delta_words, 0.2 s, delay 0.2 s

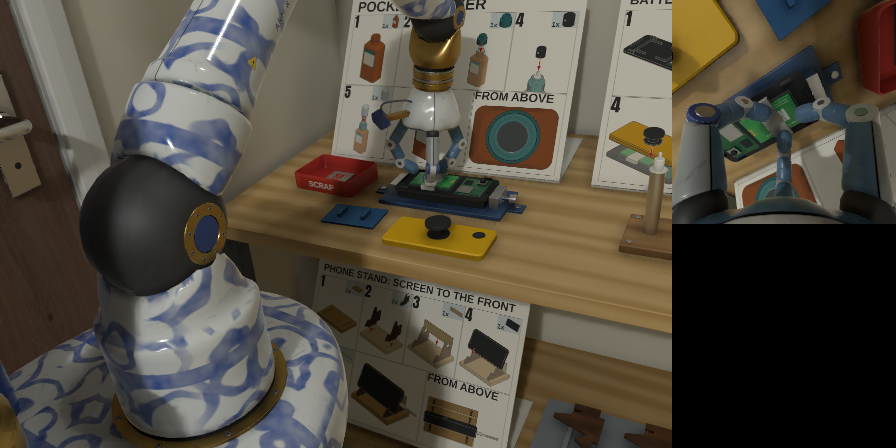R 94 422 922, -11 99 6, 2 -6 100, 29, tips 0 -24 131, 19 11 131, -19 12 131. Camera 459, -5 47 88, 99 12 0

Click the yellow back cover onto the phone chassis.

R left 1 up 25 near 49 tipnear 1 ccw 12 tipright 2 open 13t500494502i507504501m494503502
